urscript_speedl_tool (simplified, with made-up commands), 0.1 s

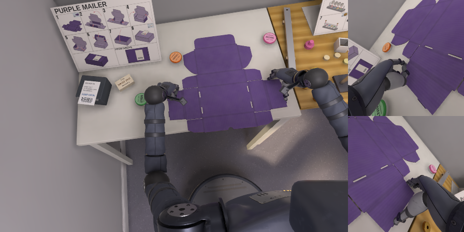R 380 931 457, 4 99 -9, -39 10 91, 96, tips 15 -12 123, 21 106 124, 4 107 125, -13 107 122, -28 104 102. L -93 935 419, -3 99 -11, -28 -12 -95, 0, tips 33 -78 95, 29 -110 121, 5 -41 64, -10 -38 59, -22 -37 55. Base. Camera 1772, -8 94 34, 100 8 0

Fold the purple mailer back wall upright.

right: speedl(in_tool([0.012, -0.076, 0.009, 0.00, -0.01, -0.12]), a=5)
right: rq_move(0)
right: set_thumb([0.000, 0.000, 0.000])
right: set_index([0.000, 0.000, 0.000])
right: set_middle([0.000, 0.000, 0.000])
right: set_ring([0.000, 0.000, 0.000])
right: set_little([0.000, 0.000, 0.000])
left: speedl(in_tool([0.052, 0.101, 0.010, 0.03, -0.01, -0.08]), a=5)
left: rq_move(255)
left: set_thumb([0.000, 0.000, 0.000])
left: set_index([0.000, 0.000, 0.000])
left: set_middle([0.000, 0.000, 0.000])
left: set_ring([0.000, 0.000, 0.000])
left: set_little([0.000, 0.000, 0.000])
set_base([0.000, 0.000, 0.00])
